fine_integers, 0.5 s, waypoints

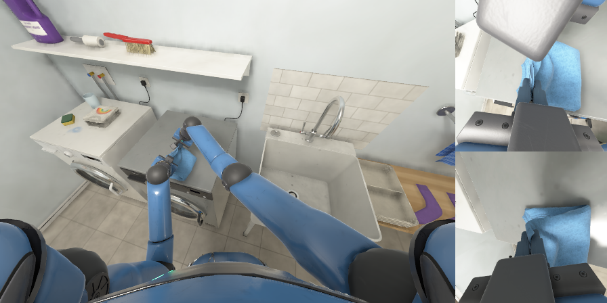R 655 266 127, 21 51 -83, -25 -80 -55, 7. L 552 295 130, 74 21 -64, -25 -80 -55, 8. Base. Camera 107 0 747, 63 0 -77, 0 -100 0
65487,26591,12688,-25365,4001,-1750,700,55166,29457,13046,-24270,6456,-10141,805,0,0,0

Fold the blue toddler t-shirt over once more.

65566,27074,12198,-25617,4014,-1764,421,55302,29950,12543,-24292,6447,-10145,790,-8,-51,3
